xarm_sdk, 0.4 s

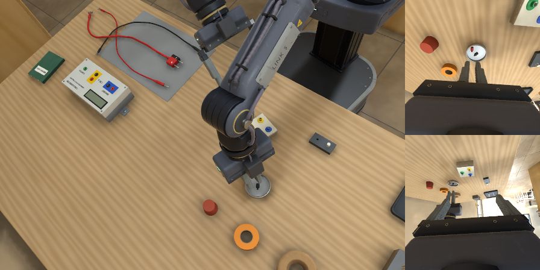R 511 130 941, 13 74 -66, -99 17 0, 110. L 662 299 845, 5 27 -96, -98 18 0, 13. Camera 800 460 1519, -18 -43 -89, -73 66 -17
right.set_servo_cartesian([511.3, 129.8, 940.9, 179.9, 48.8, -100.0])
right.set_gripper_position(850)
left.set_servo_cartesian([662.3, 299.2, 844.8, -179.9, 16.0, -100.5])
left.set_gripper_position(99)

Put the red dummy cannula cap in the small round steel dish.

right.set_servo_cartesian([511.2, 129.6, 941.0, 179.9, 48.8, -100.0])
left.set_servo_cartesian([646.9, 313.7, 909.4, -179.8, 16.0, -100.5])
left.set_gripper_position(538)
